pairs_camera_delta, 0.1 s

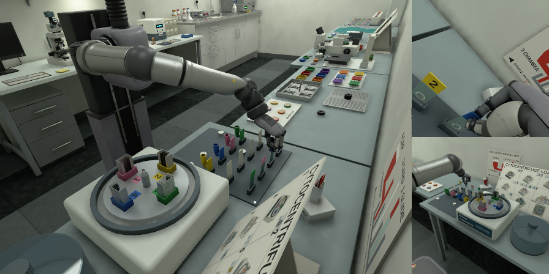R 208 36 727, 7 86 50, 73 29 -61, 0, tips 13 33 105, 14 42 105, 6 37 61, -8 34 55. Base. Camera 489, -5 -85 -52

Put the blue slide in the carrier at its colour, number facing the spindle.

position x=+0 y=+0 z=+0 thumb thumb_x=+1 thumb_y=+10 thumb_z=-4 index index_x=+1 index_y=-9 index_z=-4 middle middle_x=+0 middle_y=+0 middle_z=-4 ring ring_x=+0 ring_y=+0 ring_z=-2 | base forward=+0 left=+0 turn_left=+0.0
